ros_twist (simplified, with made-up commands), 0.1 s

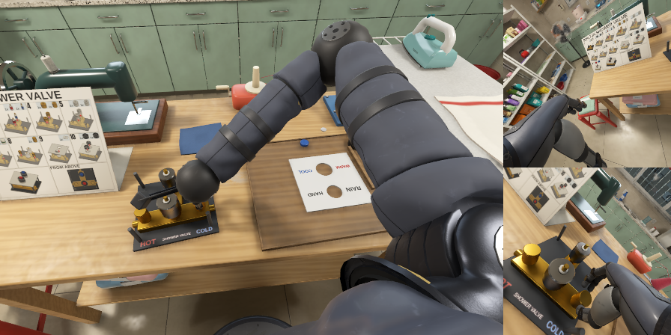R 471 -78 80, -1 -1 -100, 99 -13 0, 33, tips 15 22 124, 24 70 125, 6 71 125, -10 41 62, -22 40 56. L 291 466 313, 0 0 -100, -98 -18 0, 96, tips 15 12 123, 21 -106 124, 4 -106 125, -13 -107 122, -28 -104 102. Base. Head -30 50. Camera 117 -39 593, 56 -32 -77, -50 -87 0

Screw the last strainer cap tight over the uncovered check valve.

right_twist: {linear: {x: 0.000, y: 0.000, z: 0.000}, angular: {x: 0.01, y: -0.02, z: 1.79}}
right_gripper: {position: 0.033}
right_thumb: {thumb_x: 0.000, thumb_y: 0.000, thumb_z: 0.000}
right_index: {index_x: 0.000, index_y: 0.000, index_z: 0.000}
right_middle: {middle_x: 0.000, middle_y: 0.000, middle_z: 0.000}
right_ring: {ring_x: 0.000, ring_y: 0.000, ring_z: 0.000}
right_little: {little_x: 0.000, little_y: 0.000, little_z: 0.000}
left_twist: {linear: {x: 0.000, y: 0.000, z: 0.000}, angular: {x: 0.00, y: 0.00, z: 0.00}}
left_gripper: {position: 0.096}
left_thumb: {thumb_x: 0.000, thumb_y: 0.000, thumb_z: 0.000}
left_index: {index_x: 0.000, index_y: 0.000, index_z: 0.000}
left_middle: {middle_x: 0.000, middle_y: 0.000, middle_z: 0.000}
left_ring: {ring_x: 0.000, ring_y: 0.000, ring_z: 0.000}
left_little: {little_x: 0.000, little_y: 0.000, little_z: 0.000}
cmd_vel: {linear: {x: 0.000, y: 0.000}, angular: {z: 0.00}}
head: {pan: 0.00, tilt: 0.00}
